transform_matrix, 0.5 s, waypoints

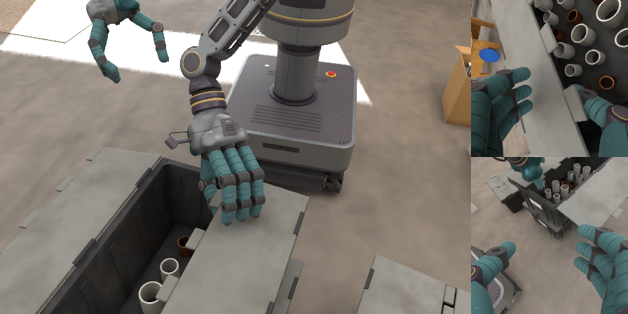R 537 -432 638, 56 54 -63, 60 -79 -14, 119, tips 0 -82 232, 37 65 234, 0 65 234, -37 65 234. L 896 -59 502, 62 37 -69, -42 -59 -69, 70, tips 0 50 232, 37 -48 235, 0 -48 235, -37 -48 235. Camera 1496 84 1213, -73 -16 -66, -23 97 2
right matrix: 0.568 0.603 0.560 0.537 0.302 -0.786 0.540 -0.432 0.766 -0.137 -0.629 0.638; gripper: 0.119; thumb: 0.000 -0.082 0.232; index: 0.037 0.065 0.234; middle: 0.000 0.065 0.234; ring: -0.037 0.065 0.234
left matrix: 0.660 -0.418 0.624 0.896 -0.719 -0.591 0.365 -0.059 0.216 -0.690 -0.691 0.502; gripper: 0.070; thumb: 0.000 0.050 0.232; index: 0.037 -0.048 0.235; middle: 0.000 -0.048 0.235; ring: -0.037 -0.048 0.235

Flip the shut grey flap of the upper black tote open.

right matrix: 0.806 0.445 0.390 0.572 0.251 -0.854 0.456 -0.425 0.536 -0.269 -0.800 0.621; gripper: 0.083; thumb: 0.000 -0.060 0.232; index: 0.037 0.050 0.234; middle: 0.000 0.050 0.234; ring: -0.037 0.050 0.234
left matrix: 0.863 -0.048 0.503 0.869 -0.216 -0.935 0.281 -0.008 0.457 -0.351 -0.817 0.583
